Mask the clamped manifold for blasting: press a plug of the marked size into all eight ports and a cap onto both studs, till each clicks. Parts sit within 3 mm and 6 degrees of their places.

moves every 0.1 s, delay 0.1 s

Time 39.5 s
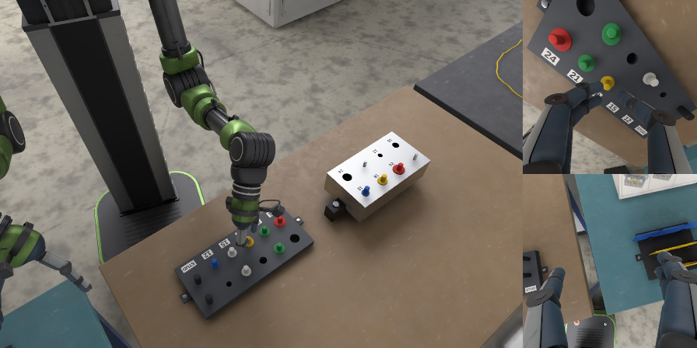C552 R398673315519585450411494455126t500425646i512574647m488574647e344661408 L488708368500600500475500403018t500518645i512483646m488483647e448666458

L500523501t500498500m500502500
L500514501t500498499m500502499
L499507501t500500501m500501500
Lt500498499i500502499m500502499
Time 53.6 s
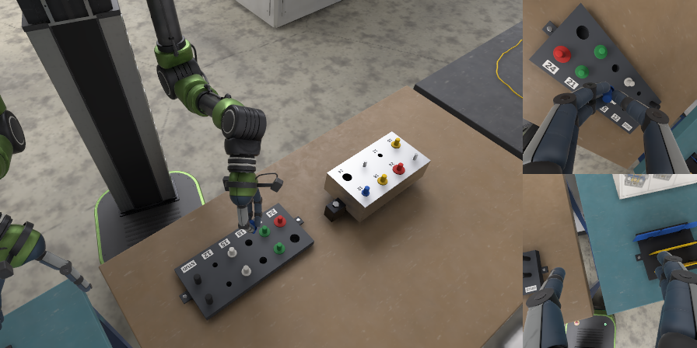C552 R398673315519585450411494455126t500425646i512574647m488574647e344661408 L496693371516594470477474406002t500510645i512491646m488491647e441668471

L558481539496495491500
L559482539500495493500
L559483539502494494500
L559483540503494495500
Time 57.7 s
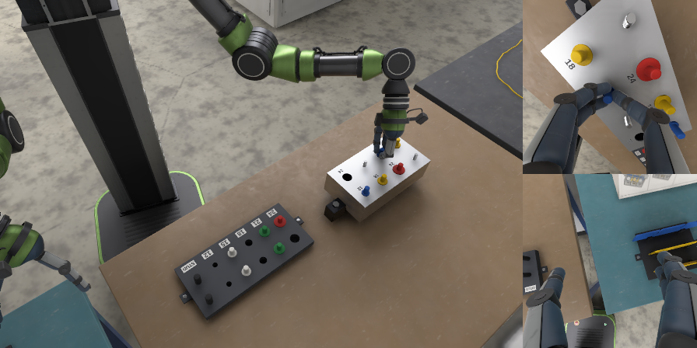C552 R397673315519585450411494455126t500425646i512574647m488574647e344661408 L578696423501600500498500400001t500510644i512493645m488492645e495647463

L499493501
L499493501
hold
hold
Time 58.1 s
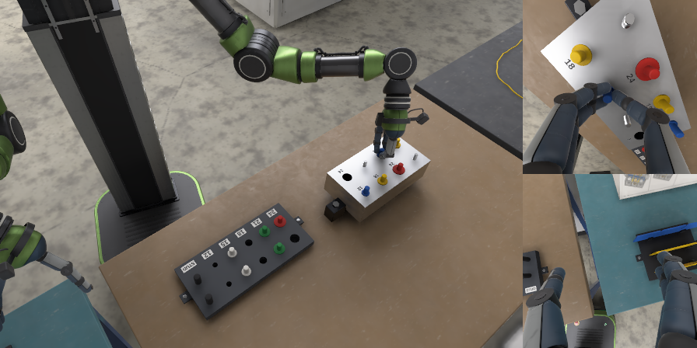C552 R398673315519585450411493455126t500425646i512574647m488574647e344661408 L578695423500600500498500400001t500510645i512493645m488492646e494647463

hold
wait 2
L499494501t500494498i500502499m500505498
L499492501t500500499i500497500m500499499
L499482501t500506500i500491501m500493499
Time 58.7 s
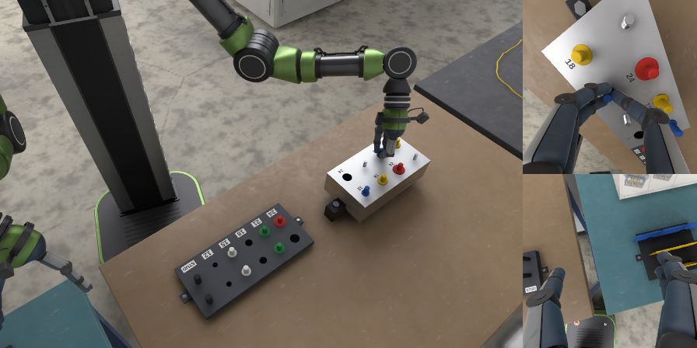C552 R398673315519585450411494455126t500425646i512574647m488574647e344661408 L578695423500600500498500400001t500511645i512494645m488491647e494647463

L496471500500500499500t500508501i500489501m500491500
L484467492499501496500t500508501i500491501m500492500
L469470484497502493500t500504501m500495501
L456479476494503487500i500498500m500499500
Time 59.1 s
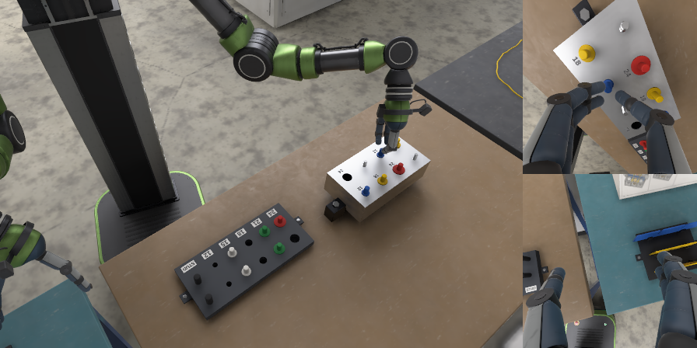C552 R398673315519585450411494455126t500425646i512574647m488574647e344661408 L576686422503600499498499400018t500518645i512483646m488483647e491649463

L448488474492503484500
L445497472489504481500
L444502472488504481500
L443507471488505483500
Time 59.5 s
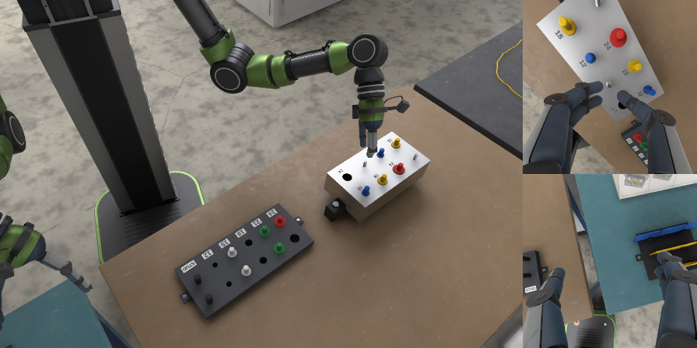C552 R398673315519585450411494455126t500425646i512574647m488574647e344661408 L560682413521597489493490401019t500519646i512482646m488482647e471661465

L441509469489505487500
L441512468492506494500
L441514467497506501500
L443516467503506509500
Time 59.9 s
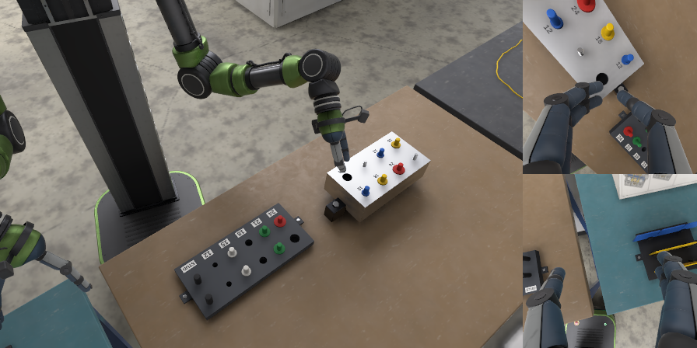C552 R398673315519585450411494455126t500425646i512574647m488574647e344661408 L542685402532592477485481403019t500519646i512482646m488482647e452667469

L446517468508505514500
L450518469511505517500
L452520471513504518500
L453524471514504517500
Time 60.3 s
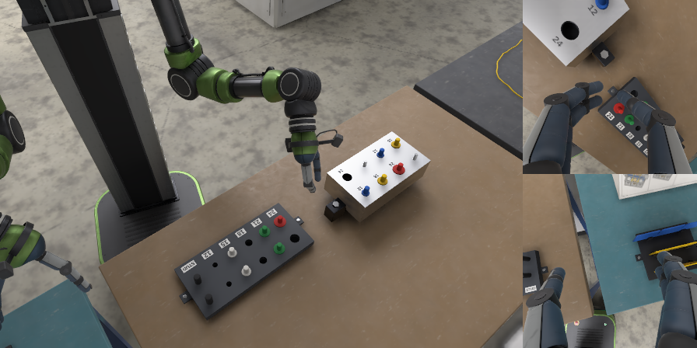C552 R398673315519585450411494455126t500425646i512574647m488574647e344661408 L524691392517597484482487402019t500519646i512482646m488482647e452666466

L454529473514504515500
L465531479511503510500
L477529487506502506500
L489520495503501503500
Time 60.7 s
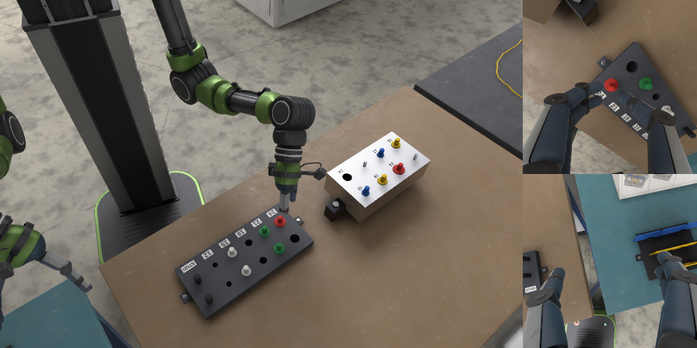C552 R398673315519585450411494455126t500425646i512574647m488574647e344661408 L510701384502600499479499402019t500519646i512482646m488482647e453665461

hold
hold
hold
hold
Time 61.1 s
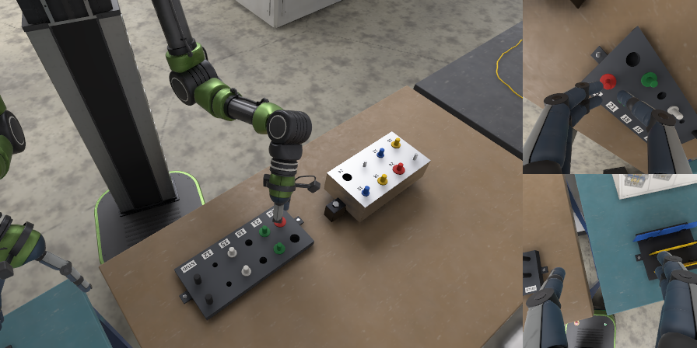C552 R398673315519585450411494455126t500425646i512574647m488574647e344661408 L509705383500600500479500402019t500519646i512482646m488482647e453665461

L499511500
L500522500t500497500i500503500m500503500
L499527501t500496499i500502500
L500523501t500498500i500502500m500502500
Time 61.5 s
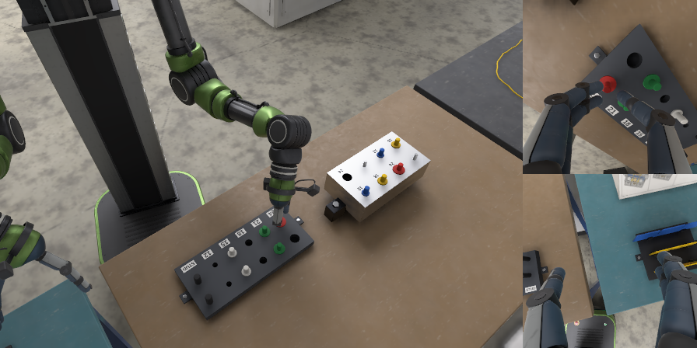C552 R398673315519585450411494455126t500425646i512574647m488574647e344661408 L509711383500600500479500402016t500517646i512484646m488484647e452666461

L500514501t500497499i500502500m500502500
L499507501t500500501i500501500m500501500
Lt500501500m500500501
Lt500497500i500503500m500504500
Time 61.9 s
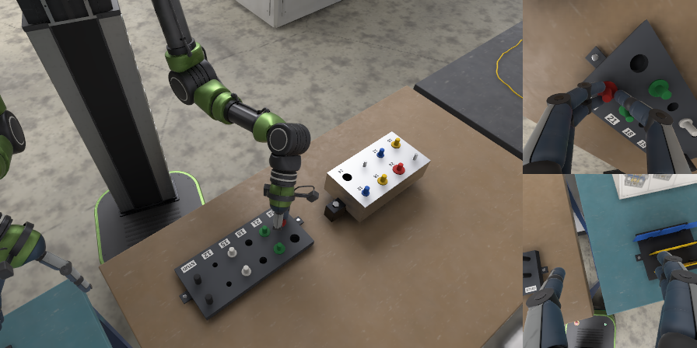C552 R398673315519585450411494455126t500425646i512574647m488574647e344661408 L509714383500600500479500402013t500516646i512485646m488485647e452666462

Lt500495500i500504500m500505500
Li500504500m500506499
Lt500495500i500504500m500506500
Lt500495500i500504500m500505500
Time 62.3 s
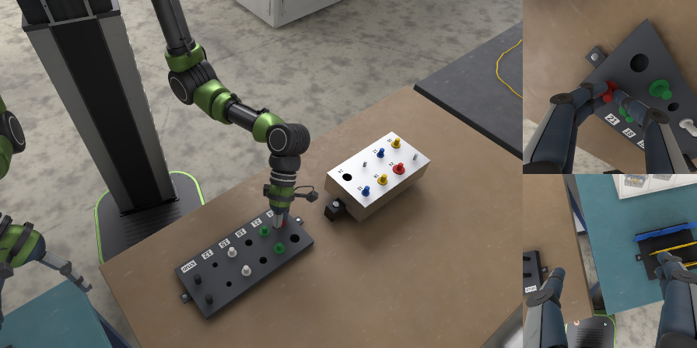C552 R398673315519585450411494455126t500425646i512574647m488574647e344661408 L508714383500600500479500402005t500511646i512489646m488490647e452666462

Lt500499500i500501500m500501500
Lt500496498i500502499m500503498
Lt500494497i500504498m500504498
Lm500504498
Lt500494498i500505499m500504499
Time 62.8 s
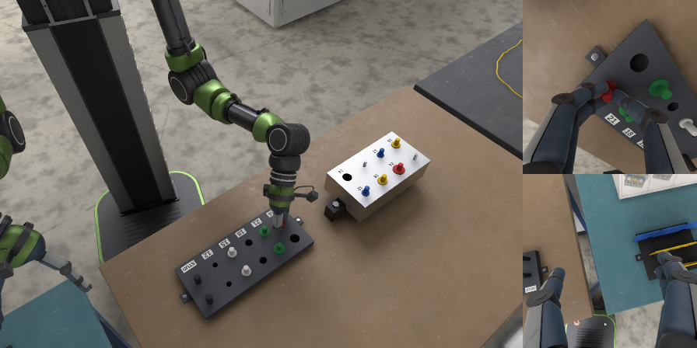C552 R398673315519585450411494455126t500425646i512574647m488574647e344661408 L508714383500600500479500402002t500510645i512489646m488492646e452666462

Li500505498
hold
hold
L501486501499500499500
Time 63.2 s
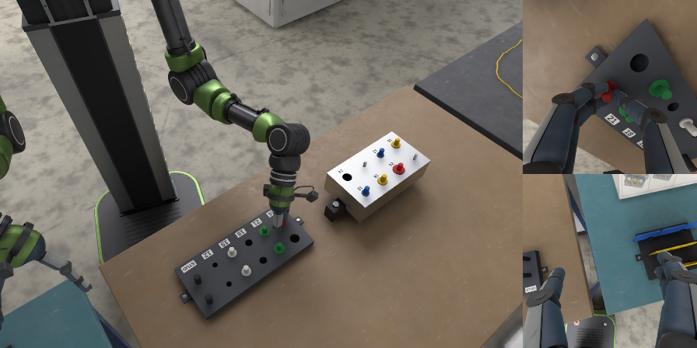C552 R398673315519585450411494455126t500425646i512574647m488574647e344661408 L508714383500600500479500402001t500509645i512490646m488492647e452666462

L503472502498500498500
L511459507494498495500
L519454512489497491500
L526457517486496488500
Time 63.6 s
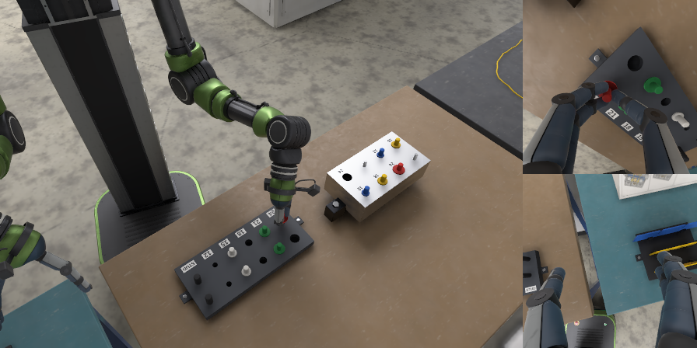C552 R398673315519585450411494455126t500425646i512574647m488574647e344661408 L511706384503600496480497402001t500509645i512490646m488492647e451666464

L530462519484496485500
L536466522486495485500
L542468524488494486500
L547469525496494493500
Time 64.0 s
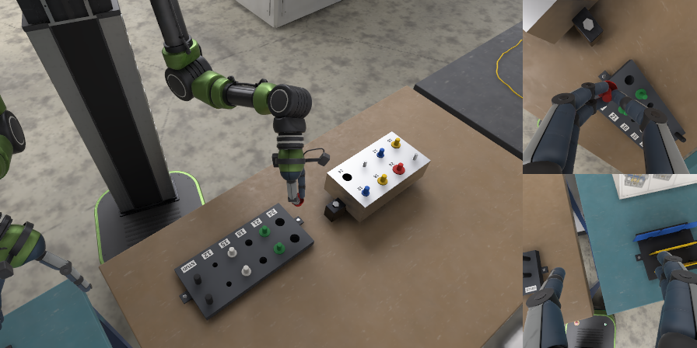C552 R398673315519585450411494455126t500425646i512574647m488574647e344661408 L522693389519596480483483403001t500509645i512490646m488492647e448667469

L550471525503494501500
L550475524510494509500
L548480522513495514500
L546485522514495516500
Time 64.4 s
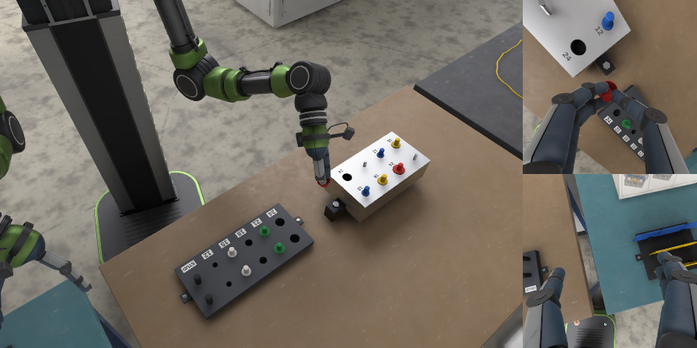C552 R398673315519585450411494455126t500425646i512574647m488574647e344661408 L538685397519597484490486402001t500509645i512490646m488492647e462664463

L544490522513496516500
L533500518510496513500
L521508512
L509509506503499504500
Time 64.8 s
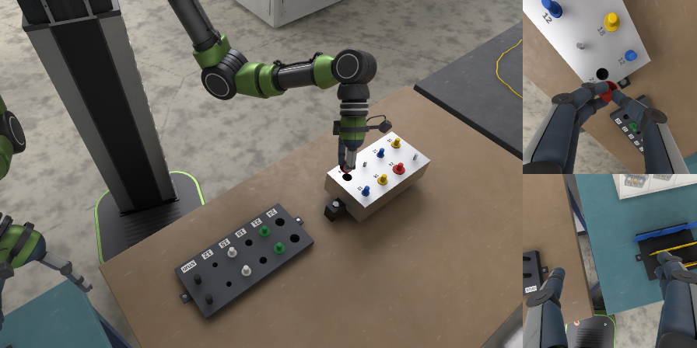C552 R398673315519585450411494455126t500425646i512574647m488574647e344661408 L551683404502600498496498400001t500509645i512490646m488492647e478656458

hold
L500501501
hold
hold
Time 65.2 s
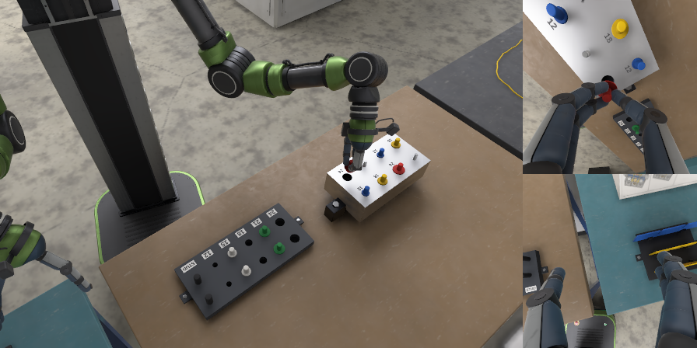C552 R398673315519585450411494455126t500425646i512574647m488574647e344661408 L553685404500600500496500400001t500509645i512490646m488492647e479656458

L498509501500499500500
L497518500500499501500
L496522500
L497519500
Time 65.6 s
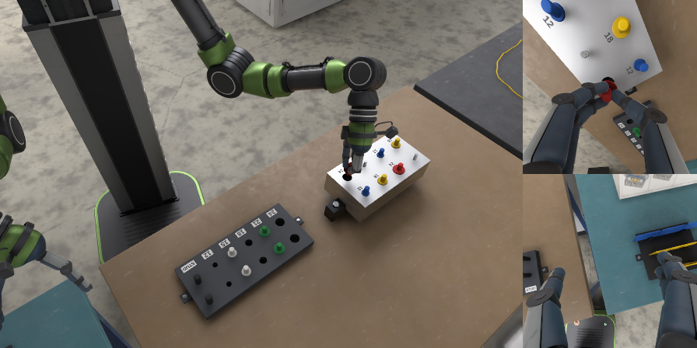C552 R398673315519585450411494455126t500425646i512574647m488574647e344661408 L553690404499600500497500400001t500509645i512490646m488492647e478656458

L498515501
L499513501
L499508501
hold
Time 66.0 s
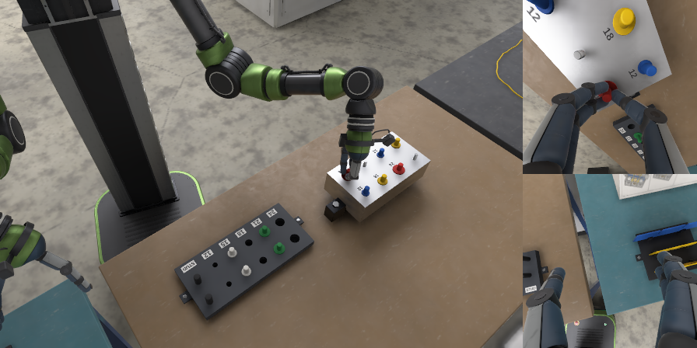C552 R398673315519585450411494455126t500425646i512574647m488574647e344661408 L552695404499600500497500400001t500509645i512490646m488492647e477657459

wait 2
L499503500t500494498i500506498m500504498
L499507500t500493497i500508497m500506498
L499511501
L499515501t500493497m500506498
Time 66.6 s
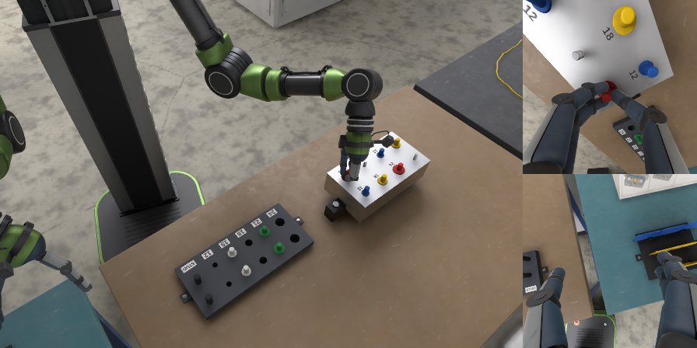C552 R398673315519585450411494455126t500425646i512574647m488574647e344661408 L552695404499600500497500400001t500509645i512490646m488493646e477657459

hold
Lt500491496i500506498
L499509501
L499504501
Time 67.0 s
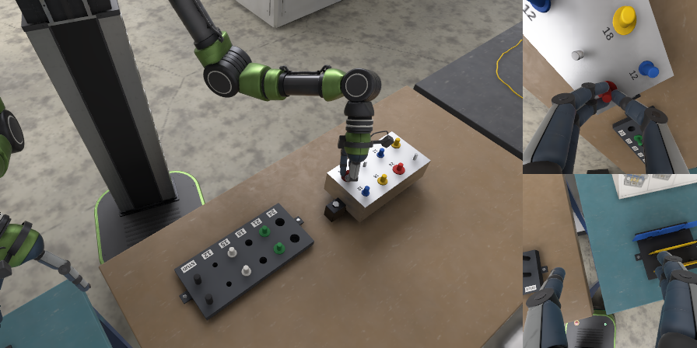C552 R397673315519585450411494455126t500425646i512574647m488574647e344661408 L552695404500600499497499400000t500509645i512490646m488493646e477657459

L499499501
L499495501
L499494501
Lt500492497
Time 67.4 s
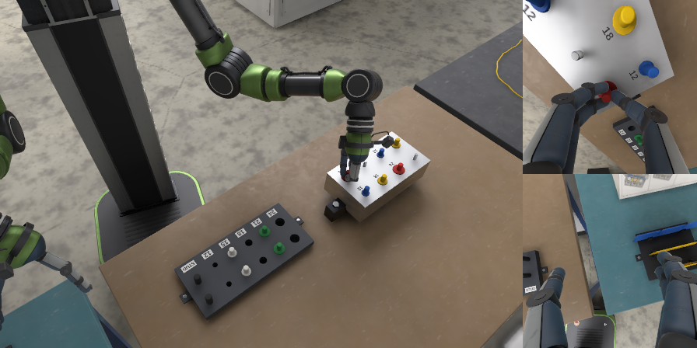C552 R398673315519585450411494455126t500425646i512574647m488574647e344661408 L552695404499600500497500400000t500509645i512490646m488493646e477657459

Lm500506497
hold
hold
L499494501t500494497i500505498m500504498
L499492501t500498499i500502499m500501499
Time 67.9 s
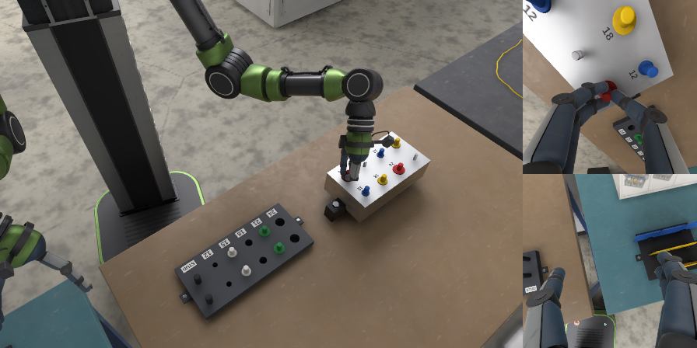C552 R398673315519585450411494455126t500425646i512574647m488574647e344661408 L552695404499600500497500400000t500509645i512489647m488494646e477657459

L498481501t500501500i500499500m500499500
L495470499499501499500t500502500i500498500m500497500
L482466491497503496500t500503500i500497500m500496500
L466470482495505493500t500508500i500493500m500491500
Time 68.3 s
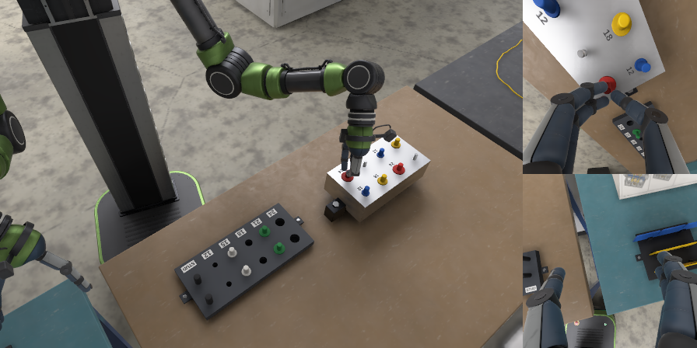C552 R398673315519585450411494455126t500425646i512574647m488574647e344661408 L551687404501600498496498400004t500511645i512488647m488491646e477657458

L452480475492507489500t500508500i500495500m500491500
L445489471489509485500
L442497471486509484500
L442502471485510484500
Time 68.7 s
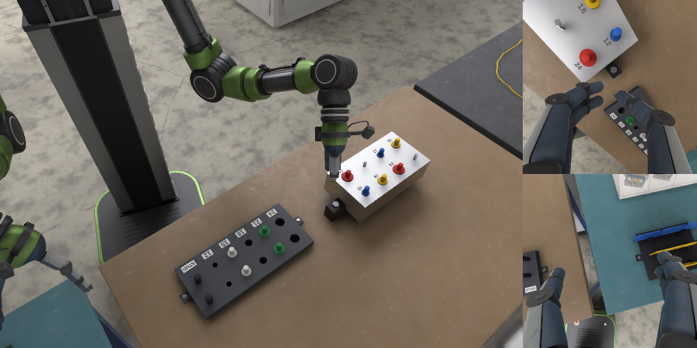C552 R398673315519585450411494455126t500425646i512574647m488574647e344661408 L535682394515598487486489402018t500518645i512483647m488483646e462663462

L441506470485511486500
L440509468487512489500
L439511466492512495500
L439513465498513500500
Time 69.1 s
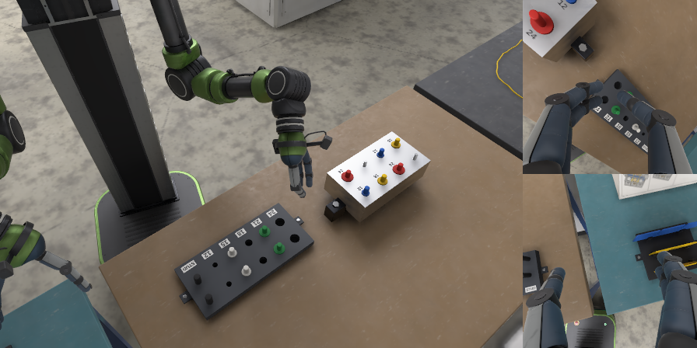C552 R398673315519585450411494455126t500425646i512574647m488574647e344661408 L516685383525592471472478407019t500519645i512483647m488482646e446668469

L441515465505513506500
L443517466511512510500
L446518467516511512500
L448520468518510512500
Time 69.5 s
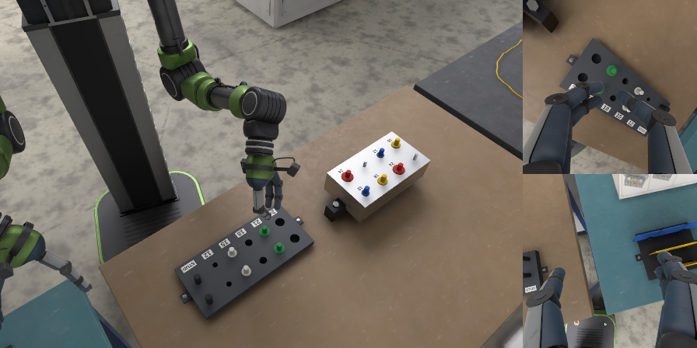C552 R398673315519585450411494455126t500425646i512574647m488574647e344661408 L497691372513596477461484409019t500519645i512483647m488482646e446667465

L449524468519510510500
L451528470517509509500
L461530477513507506500
L475529486508505504500
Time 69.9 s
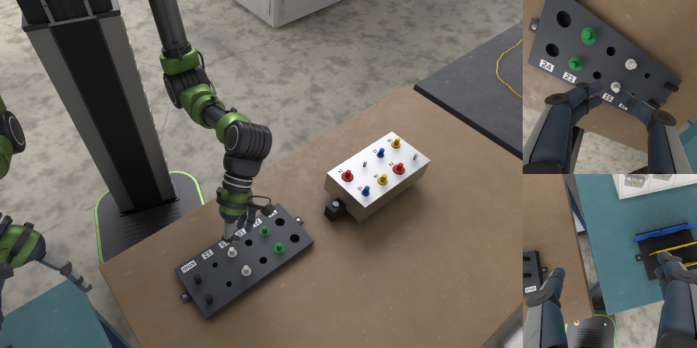C552 R398673315519585450411494455126t500425646i512574647m488574647e344661408 L481700362502600496453498412019t500519645i512483647m488482646e449665454

L487521494504503502500
hold
hold
hold
